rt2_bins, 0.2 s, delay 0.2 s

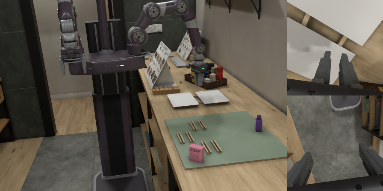R 307 -166 316, 0 0 -100, 0 100 0, 94. L 51 553 98, 0 0 -100, -95 -32 0, 21. Base. Camera 1823 11 705, -93 10 -34, 13 99 -7

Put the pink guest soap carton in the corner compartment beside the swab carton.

0 128 128 128 128 128 128 0 128 128 128 128 128 128 199 128 128 128
